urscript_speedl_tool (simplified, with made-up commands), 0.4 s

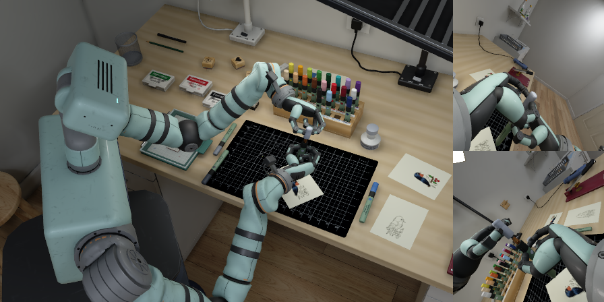R 101 993 861, 11 0 99, 96 26 -10, 4, tips 14 27 90, 17 50 91, 5 38 53. L 111 936 842, -2 23 -97, -98 -18 -2, 5, tips 15 -26 91, 15 -50 91, 5 -38 52. Camera 1195, -7 75 65, 100 10 0

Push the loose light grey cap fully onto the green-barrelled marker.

right: speedl(in_tool([0.000, 0.000, 0.000, 0.00, 0.00, 0.00]), a=5)
right: rq_move(255)
right: set_thumb([0.000, 0.000, 0.000])
right: set_index([0.000, 0.000, 0.000])
right: set_middle([0.000, 0.000, 0.000])
left: speedl(in_tool([-0.026, -0.001, 0.003, -0.02, -0.02, -0.01]), a=5)
left: rq_move(255)
left: set_thumb([0.000, 0.000, 0.000])
left: set_index([0.000, 0.000, 0.000])
left: set_middle([0.000, 0.000, 0.000])
